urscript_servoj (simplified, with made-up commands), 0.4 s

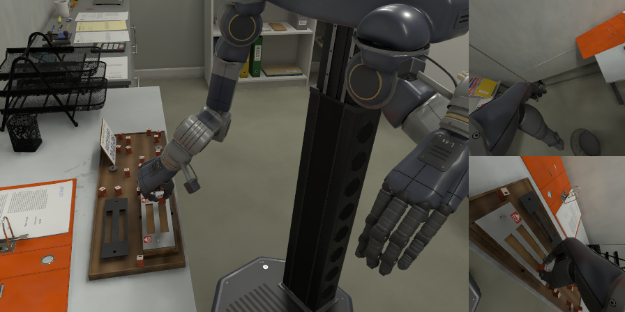R joints 30 13 -72 106 -24 -114 46, 357 -151 807, -31 -30 -90, 90 -41 -17, 2, tips 15 35 124, 16 60 126, 6 44 67, -10 41 59, -21 40 54. L joints -87 -66 146 114 81 -112 3, 321 430 1111, 0 0 -100, -100 0 0, 96, tips 15 12 123, 21 -106 124, 4 -106 125, -13 -107 122, -28 -104 102. Torso joints 576. Base. Camera 724 607 1461, -52 -66 -54, -80 60 4
right: servoj([0.5260, 0.2231, -1.2493, 1.8423, -0.4197, -1.9858, 0.8012])
right: rq_move(251)
right: set_thumb([0.015, 0.035, 0.124])
right: set_index([0.016, 0.060, 0.126])
right: set_middle([0.006, 0.044, 0.067])
right: set_ring([-0.010, 0.041, 0.059])
right: set_little([-0.021, 0.040, 0.054])
left: servoj([-1.5224, -1.1597, 2.5458, 1.9913, 1.4056, -1.9544, 0.0526])
left: rq_move(0)
left: set_thumb([0.015, 0.012, 0.123])
left: set_index([0.021, -0.106, 0.124])
left: set_middle([0.004, -0.106, 0.125])
left: set_ring([-0.013, -0.107, 0.122])
left: set_little([-0.028, -0.104, 0.102])
set_torso([0.576])
set_base([0.000, 0.000, 0.0000])

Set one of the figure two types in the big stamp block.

right: servoj([0.5512, 0.1872, -1.2797, 1.8453, -0.4840, -1.9550, 0.7966])
right: rq_move(255)
right: set_thumb([0.015, 0.042, 0.123])
right: set_index([0.017, 0.054, 0.123])
set_base([0.000, 0.000, 0.0001])
